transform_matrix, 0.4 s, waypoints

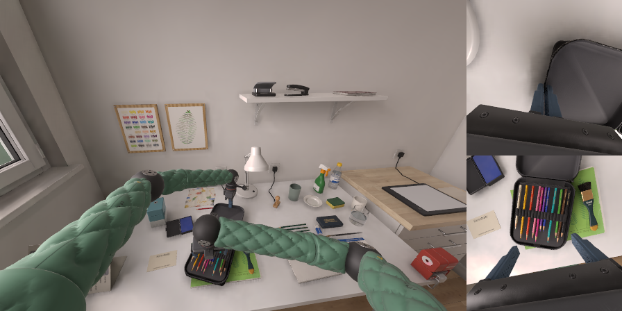R 560 161 161, 27 7 -96, 25 -97 0, 104. L 966 145 38, -9 1 -100, -99 11 10, 5. Base. Camera 158 15 791, 89 13 -44, 14 -99 0
right matrix: 0.930 0.251 0.267 0.560 0.242 -0.968 0.069 0.161 0.276 0.000 -0.961 0.161; gripper: 0.104
left matrix: -0.106 -0.990 -0.095 0.966 -0.994 0.106 0.013 0.145 -0.003 0.095 -0.995 0.038; gripper: 0.005
base: 0.000 0.000 0.000

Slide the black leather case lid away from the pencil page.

right matrix: 0.931 0.251 0.266 0.560 0.242 -0.968 0.069 0.161 0.275 0.001 -0.961 0.161
left matrix: -0.166 -0.980 -0.112 0.965 -0.986 0.165 0.016 0.124 0.002 0.113 -0.994 0.034; gripper: 0.000
